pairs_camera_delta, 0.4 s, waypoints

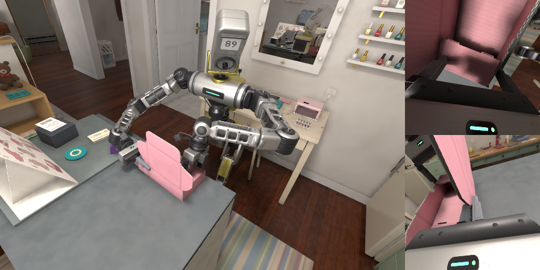R -217 130 820, 76 59 -28, -60 45 -66, 3. L -45 152 799, -22 87 44, 52 -28 81, 110. Base. Camera 670, 7 -80 -60

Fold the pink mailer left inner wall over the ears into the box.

R: position x=+7 y=+8 z=+6 rotation rx=+1.3 ry=-1.5 rz=-0.8 grip=-2 | L: position x=-11 y=+6 z=+10 rotation rx=+2.9 ry=+2.1 rz=+0.6 grip=-1 | base forward=+0 left=+0 turn_left=+0.0
